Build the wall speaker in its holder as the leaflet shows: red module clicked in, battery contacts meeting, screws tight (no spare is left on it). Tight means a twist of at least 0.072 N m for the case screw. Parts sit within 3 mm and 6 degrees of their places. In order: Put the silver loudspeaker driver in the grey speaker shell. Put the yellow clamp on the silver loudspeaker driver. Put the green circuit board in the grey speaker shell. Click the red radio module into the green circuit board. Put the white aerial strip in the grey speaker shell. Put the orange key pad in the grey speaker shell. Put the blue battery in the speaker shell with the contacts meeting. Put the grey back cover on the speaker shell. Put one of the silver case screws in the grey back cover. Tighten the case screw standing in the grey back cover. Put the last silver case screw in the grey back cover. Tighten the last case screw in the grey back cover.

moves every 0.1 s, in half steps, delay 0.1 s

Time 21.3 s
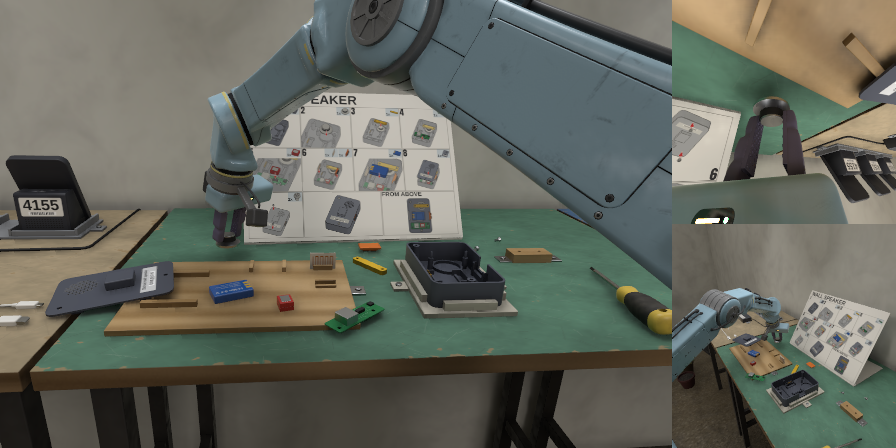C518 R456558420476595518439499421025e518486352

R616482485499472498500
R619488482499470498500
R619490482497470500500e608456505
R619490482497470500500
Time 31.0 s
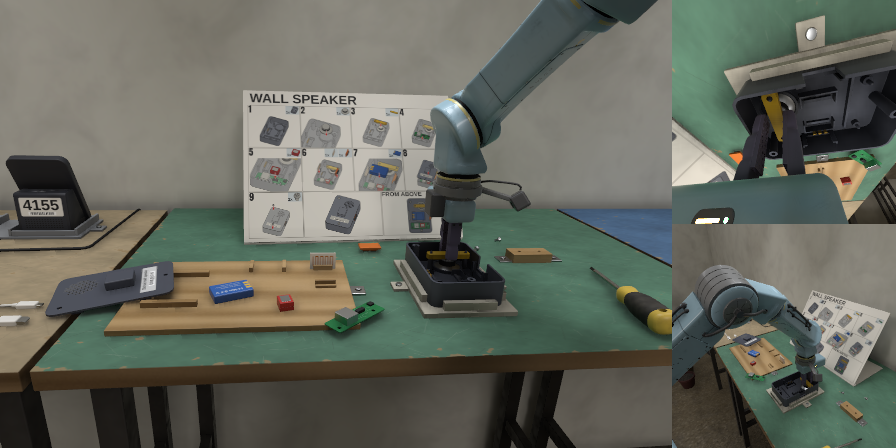C518 R546561411501600500511500401021e574463350

R500500500
R500498497
R501492494
R498468494500502500500
R494448495500510500513
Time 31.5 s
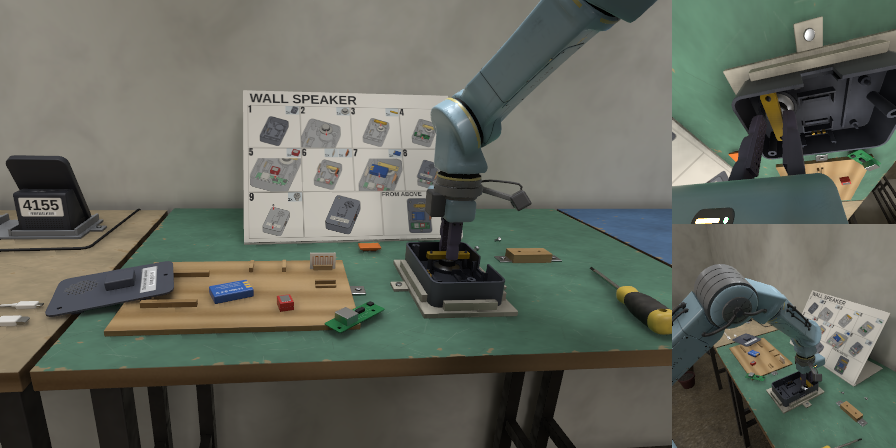C518 R547560411501600500511500401021e574462350

R476452480500540500500
R458476464500570500500
R445492456502584499500e456472475
R446502455502588499500e454476476
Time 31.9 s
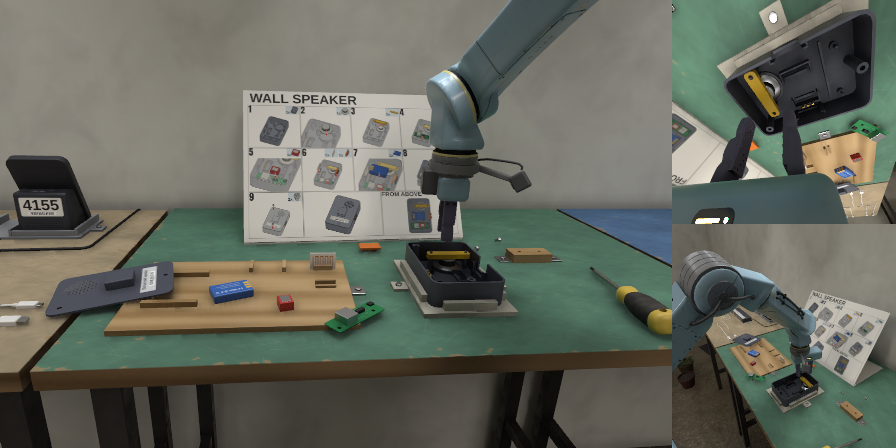C518 R542552406500600500482500402034e569456344

R446506455500588500500e447478476
R443506454500590500500
R445504456500590500500
R446506455500588500500
